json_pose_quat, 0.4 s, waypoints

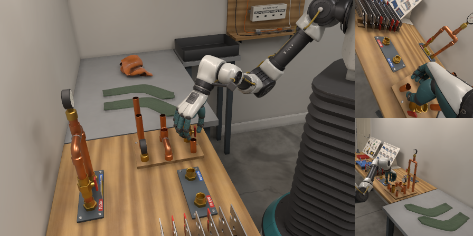R 516 -373 891, 0 0 -100, 100 -10 0, 37, tips 15 21 124, 21 73 125, 4 73 125, -12 73 122, -28 76 109. Base. Camera 1144 163 1447, -62 -60 -52, -68 74 -4
{"arm": {"position": [0.516, -0.373, 0.891], "rotation": [0.002, -0.741, -0.672, 0.000], "gripper": 0.037, "thumb": [0.015, 0.021, 0.124], "index": [0.021, 0.073, 0.125], "middle": [0.004, 0.073, 0.125], "ring": [-0.012, 0.073, 0.122], "little": [-0.028, 0.076, 0.109]}, "base": [0.000, 0.000, 0.000]}

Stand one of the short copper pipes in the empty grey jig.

{"arm": {"position": [0.515, -0.372, 0.873], "gripper": 0.032, "thumb": [0.015, 0.026, 0.123], "index": [0.021, 0.070, 0.124], "middle": [0.004, 0.071, 0.124], "ring": [-0.012, 0.071, 0.122], "little": [-0.028, 0.074, 0.109]}}
